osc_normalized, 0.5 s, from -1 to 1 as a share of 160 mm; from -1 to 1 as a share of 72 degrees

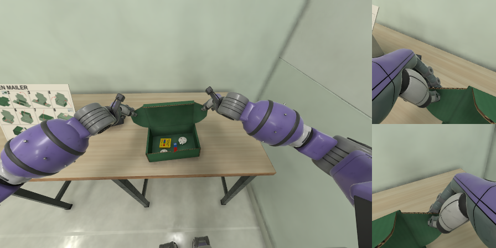R 530 -157 199, 44 48 -76, 75 -66 1, 0, tips 12 39 124, 20 49 125, 6 53 126, -10 40 59. L 531 165 199, 44 -49 -75, -76 -65 -2, 0, tips 13 -40 124, 24 -50 124, 6 -55 127, -10 -40 59. Base. Camera 87 -11 572, 68 -9 -73, -14 -99 0

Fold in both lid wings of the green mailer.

[-0.172, 0.079, -0.010, 0.008, -0.031, -0.208, 1.00, 0.009, 0.002, 0.007, 0.000, 0.000, 0.000, -0.002, -0.009, -0.006, 0.000, 0.006, -0.009, -0.167, -0.082, -0.013, -0.011, -0.024, 0.209, 0.99, 0.005, 0.007, 0.002, -0.002, -0.008, -0.001, -0.002, 0.004, -0.007, 0.000, -0.006, -0.007, 0.000, 0.000, 0.000]
